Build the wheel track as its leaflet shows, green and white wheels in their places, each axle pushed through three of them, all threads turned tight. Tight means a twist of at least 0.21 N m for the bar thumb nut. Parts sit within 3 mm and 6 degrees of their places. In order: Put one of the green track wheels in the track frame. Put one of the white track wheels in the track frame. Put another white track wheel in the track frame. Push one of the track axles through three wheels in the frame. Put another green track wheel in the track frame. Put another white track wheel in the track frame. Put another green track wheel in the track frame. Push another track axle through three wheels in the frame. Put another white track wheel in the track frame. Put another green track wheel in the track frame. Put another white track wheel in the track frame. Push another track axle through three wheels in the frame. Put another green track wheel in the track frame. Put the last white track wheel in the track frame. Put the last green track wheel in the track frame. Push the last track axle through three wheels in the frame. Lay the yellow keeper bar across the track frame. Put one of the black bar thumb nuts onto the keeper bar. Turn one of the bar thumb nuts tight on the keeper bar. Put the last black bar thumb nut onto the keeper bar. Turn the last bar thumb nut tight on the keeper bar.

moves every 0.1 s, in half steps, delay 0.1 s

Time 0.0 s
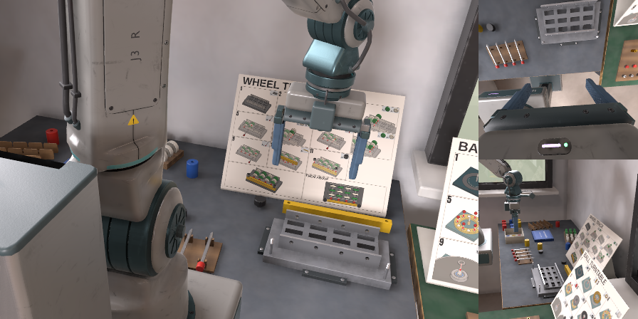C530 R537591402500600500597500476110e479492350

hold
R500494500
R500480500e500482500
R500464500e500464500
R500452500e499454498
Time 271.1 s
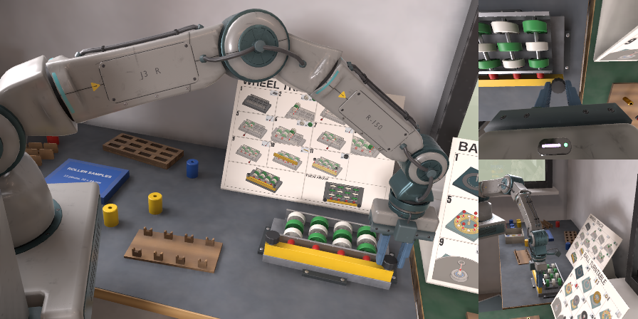C530 R585648413500600500596500473028e508546411

R500500500500612500500
R500500500500610500500
R500500500500610500500e497516525
R500500500500610500500
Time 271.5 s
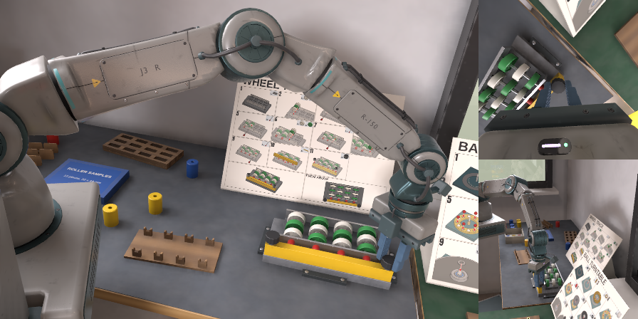C530 R585648413500600500546500411028e507548416

R500500500500612500500
R500500500500612500500
R500500500500610500500
R500500500502610499500
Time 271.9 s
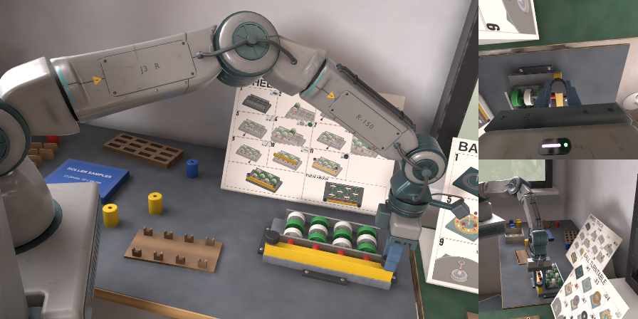C530 R585648413500600500467500406028e506551421

R500500500502610499500
R500500500502612499500e495516519
R500500500502612499500
R498500501500612500500
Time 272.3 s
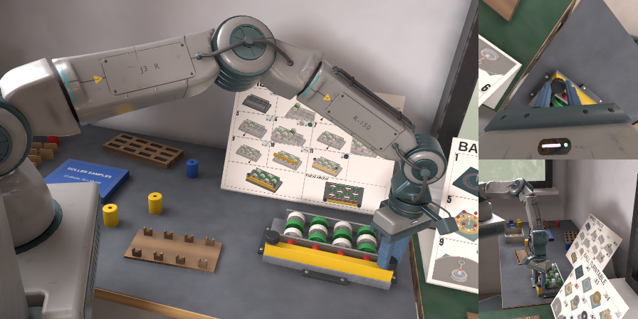C530 R585648413500600500409500459028e505554424

R498500501500610500500
R498500501500598500500
R499500498500584500500
R499500498500574500500
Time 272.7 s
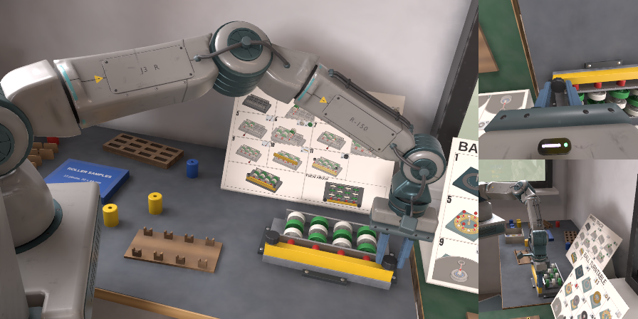C530 R585648413500600500406500533029e504556427

R497500499500574500500
R497500499500574500500e496512512
R497500499500574500500
R498500501500574500500
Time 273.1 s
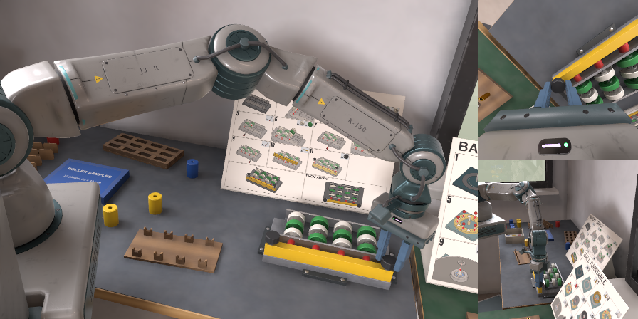C530 R585648413500600500435500576029e504558428

R498500501500570500500
R498500501500544500500
hold
R500500500500506500500
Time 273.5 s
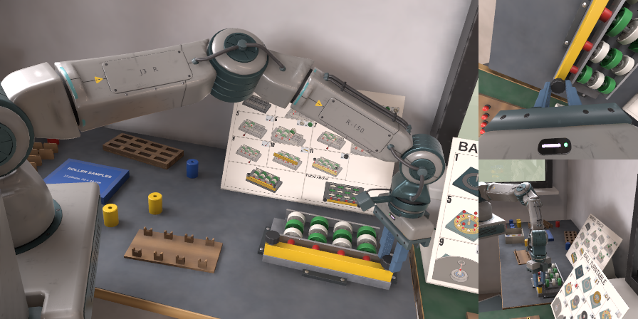C530 R585648413500600500474500596028e503560429

hold
hold
hold
hold
R498500501500530500500
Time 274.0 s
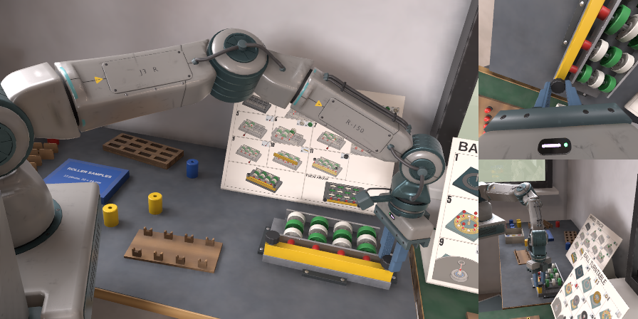C530 R585648413500600500475500597028e503560429

R498500501500554500500
R498500501500544500500
hold
hold
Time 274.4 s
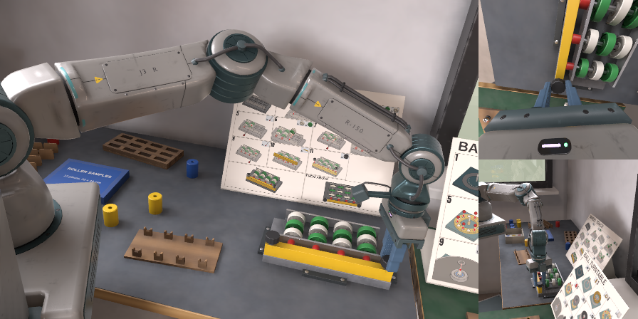C530 R585648413500600500500500600028e503560430

hold
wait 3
R500500500500502500514
hold
R500500500
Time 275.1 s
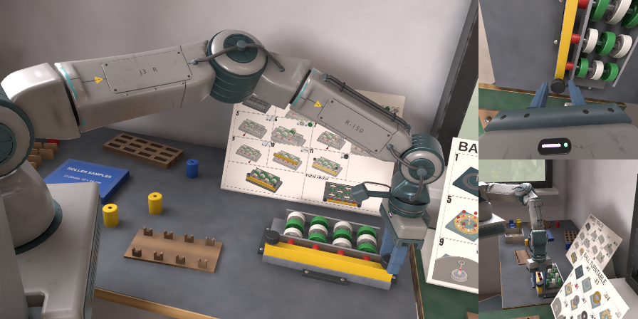C530 R585648413500600500501500600042e503560430

R500500500
R500492500
R500478500
R500456500500488500500
R500434500500468500500e492462502
